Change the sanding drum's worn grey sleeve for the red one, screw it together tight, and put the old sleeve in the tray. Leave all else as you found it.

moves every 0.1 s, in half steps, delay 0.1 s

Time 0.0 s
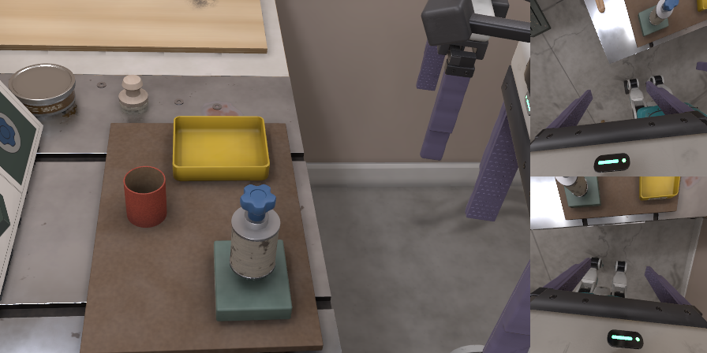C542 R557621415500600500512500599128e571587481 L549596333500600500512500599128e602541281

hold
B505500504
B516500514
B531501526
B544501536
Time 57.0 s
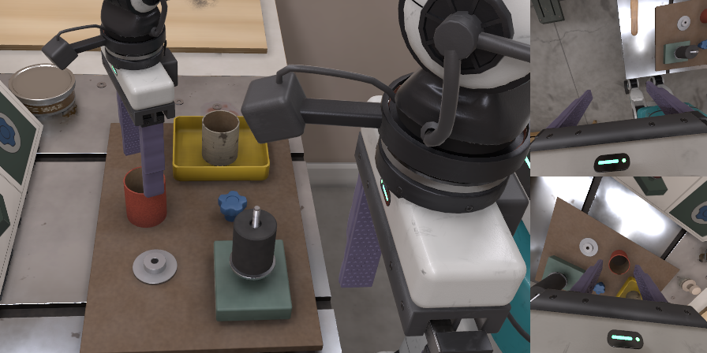C542 R469647412500600501456499590074e516588470 L525596313500600500490500600128e588541275

hold
R501516503498500499500
R501534503
R499552502
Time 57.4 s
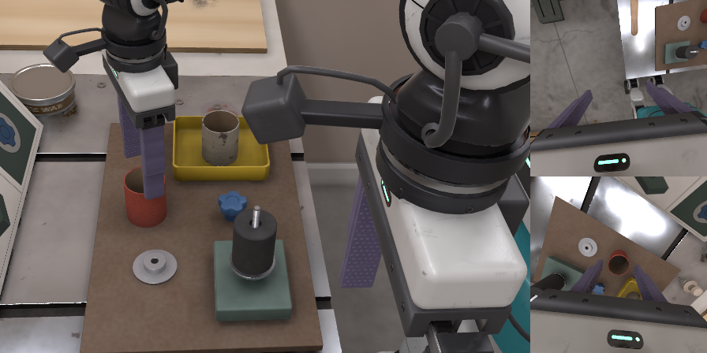C542 R469649413500600500456500590074e516589471 L525596313500600500490500600128e588541275

R499558502
R500548500
R500532500
R500516500
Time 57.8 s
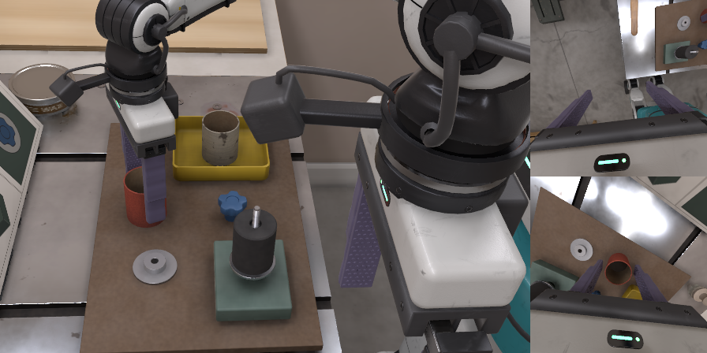C542 R469659413500600500456500590074e516594472 L525596313500600500490500600128e588541275

hold
hold
R500500500500500500473
hold
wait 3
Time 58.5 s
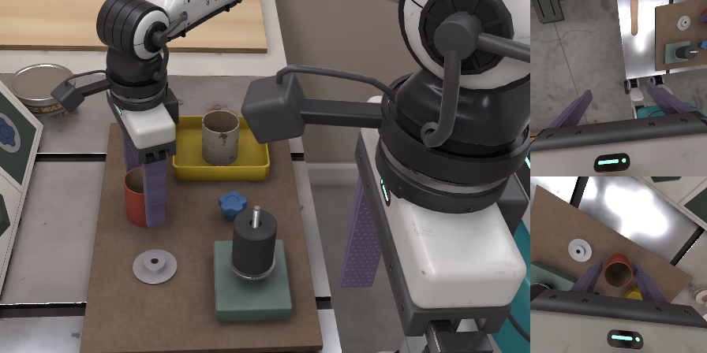C542 R469661413500600500456500590074e516595472 L525596313500600500490500600128e588541275

hold
hold
hold
R503482499500500500490
R505460498
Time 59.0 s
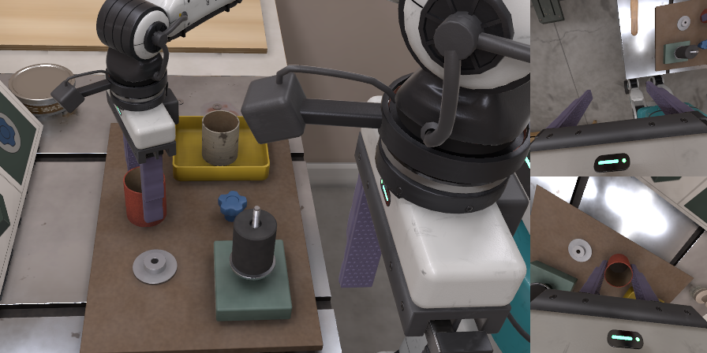C542 R469661413500600500456500590053e516595472 L525596313500600500490500600128e588541275

R515434489
R529416475
R545412462
R557420454
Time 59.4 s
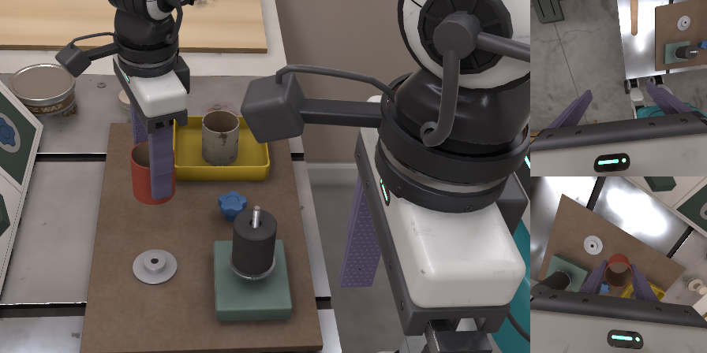C542 R474645409499600500456500590053e516589471 L525596313500600500490500600128e588541275

R564430448e502458479
R570440444e502458475
R573448441
R574454439
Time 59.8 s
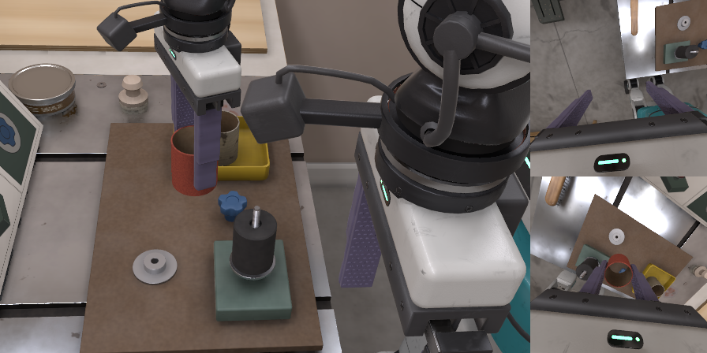C542 R489630397499600500456500590053e517580466 L525596313500600500490500600128e588541275

R573464441
R567476447
R542492465
R520506482
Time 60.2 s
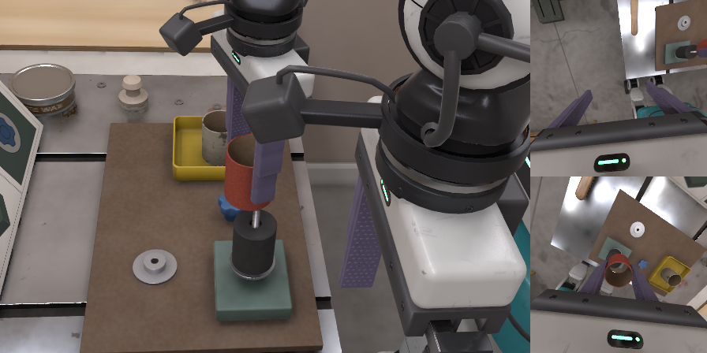C542 R504623385499600500456499590053e516574458 L525596313500600500490500600128e588541275

R507508494
hold
hold
hold
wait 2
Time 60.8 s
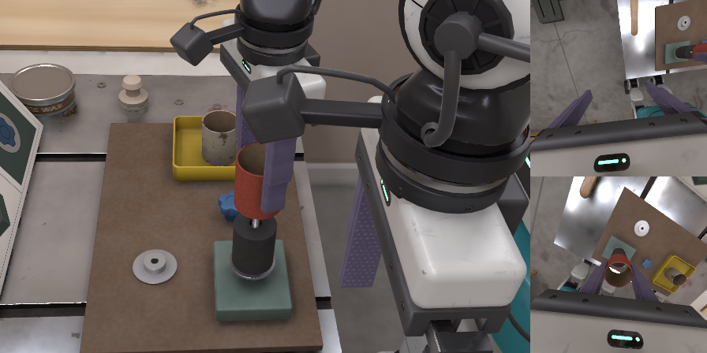C542 R506624384500600500456500590053e516574456 L525596313500600500490500600128e588541275

hold
R498506499
R498512499
R498520499
R498526499
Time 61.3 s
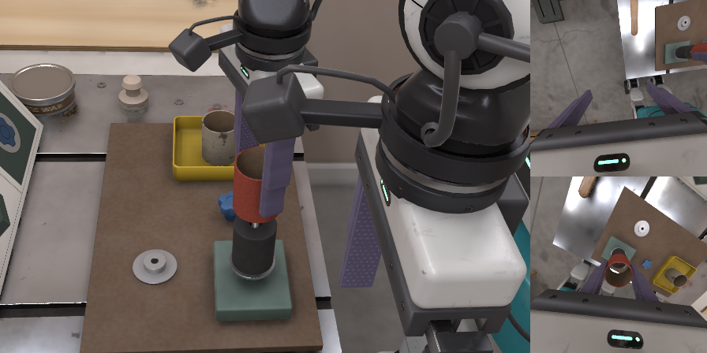C542 R506626384500600500456500590053e516575456 L525596313500600500490500600128e588541275

R500530500
R500532500
R500530500
R500528500
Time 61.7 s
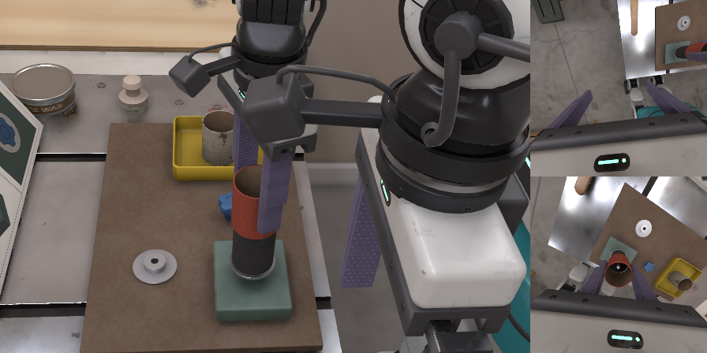C542 R505633384500600500456500590053e515578457 L525596313500600500490500600128e588541275

R500540500
R500550500
R500552500
R500548500
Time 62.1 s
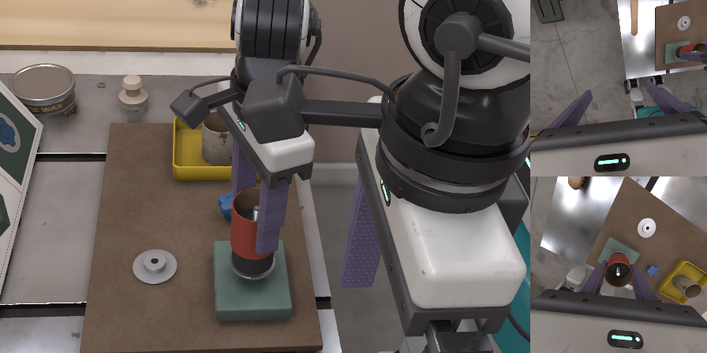C542 R506643384500600500456500590053e514583458 L525596313500600500490500600128e588541274

R500534500
R500520500e500502504
R500510500
hold
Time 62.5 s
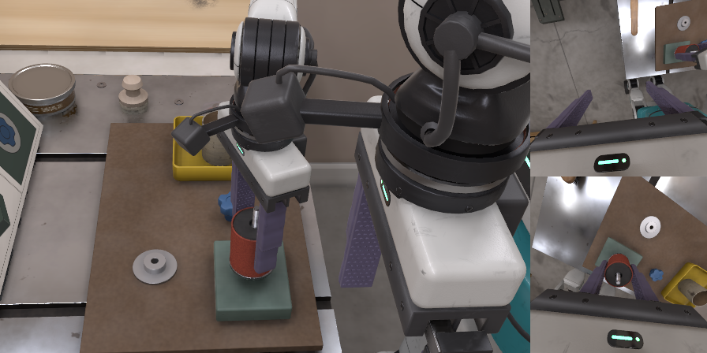C542 R506649384500600500456500590053e513586458 L525596313500600500490500600128e588541275

hold
R500502500500500500516
hold
hold
hold
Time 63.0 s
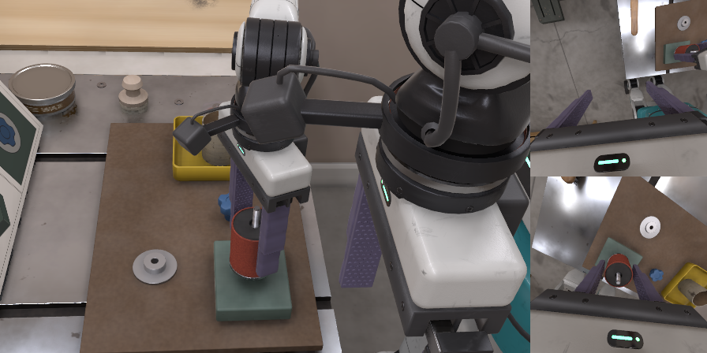C542 R506649384500600500456500590064e514586459 L525596313500600500490500600128e588541274

R500500500
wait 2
R500484500
R500464500
R500442500
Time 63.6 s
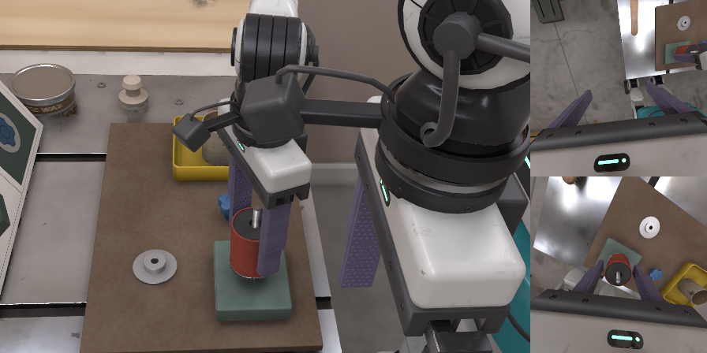C542 R505647384500600500456500590069e514585459 L524596313500600500490500600128e588541274

R497430501501500498477
R488442504
R472464504500500500500
R443492507
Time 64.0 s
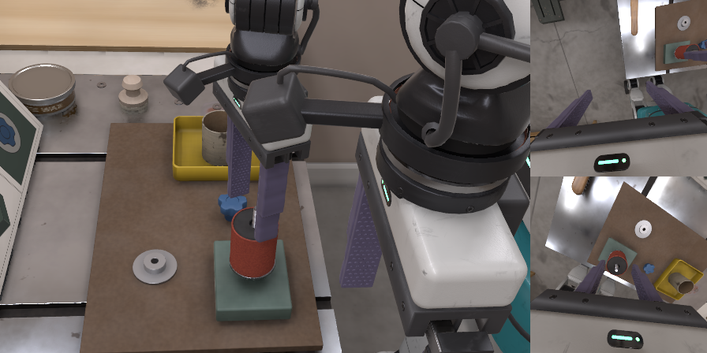C542 R504634384500600500456500590052e515579458 L525596313500600500490500600128e588541275

R419516514
R412538516
R414552515
R428570512
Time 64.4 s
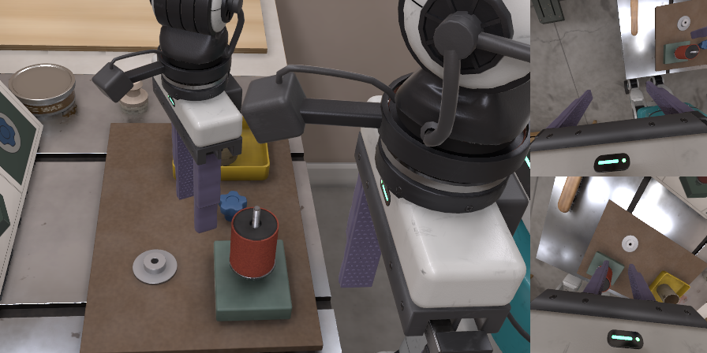C542 R486639387501600500456501590046e514582456 L525596313500600500490500600128e588541275

R442580509
R463576507
R484562502
R496542500
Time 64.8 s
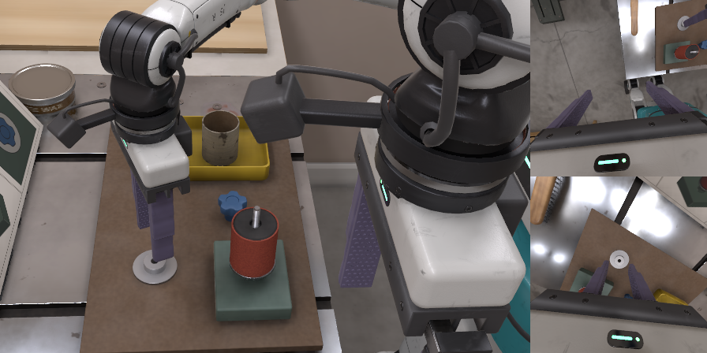C542 R476655389501600500456501590046e512591454 L524596313500600500490500600128e588541275

R498524499
R500512500
hold
hold
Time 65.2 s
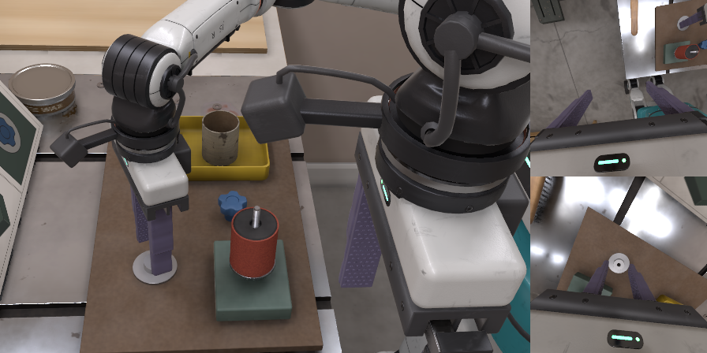C542 R475660389500600500456500590046e512594454 L525596313500600500490500600128e588541275

hold
hold
R500512500
R499522502
R499526502
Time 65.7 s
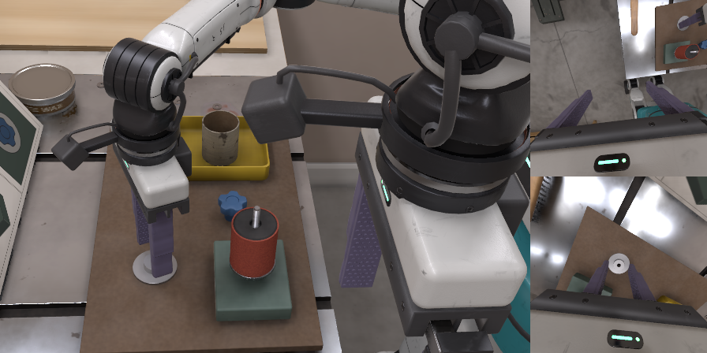C542 R475661389500600500456500590046e512594454 L525596313500600500490500600128e588541274

R500520500
R502512501
hold
R500500500
